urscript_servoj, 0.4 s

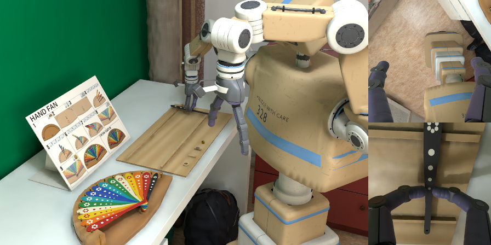R joints 49 105 -120 62 -22 36 -151, -10 -761 747, 0 0 -100, -76 -65 0, 8, tips 0 -13 130, 0 12 131. L joints 164 0 -143 82 -57 77 -111, 373 167 1168, 0 0 -100, 0 -100 0, 126, tips 0 75 146, 0 -74 147. Torso joints 435. Base. Camera 872 955 1678, -39 -80 -46, -90 44 0
servoj([0.8487, 1.8254, -2.0897, 1.0784, -0.3759, 0.6348, -2.6391]) # right
rq_move(239) # right
set_thumb([0.000, -0.013, 0.130]) # right
set_index([0.000, 0.012, 0.131]) # right
servoj([2.8562, -0.0046, -2.4988, 1.4292, -0.9887, 1.3450, -1.9300]) # left
rq_move(0) # left
set_thumb([0.000, 0.075, 0.146]) # left
set_index([0.000, -0.074, 0.147]) # left
set_torso([0.435])
set_base([0.000, 0.000, 0.0000])

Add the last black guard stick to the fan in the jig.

servoj([0.6961, 1.9768, -1.7371, 1.4176, -0.5617, 0.4424, -2.7085]) # right
rq_move(255) # right
set_thumb([0.000, -0.007, 0.127]) # right
set_index([0.000, 0.003, 0.126]) # right
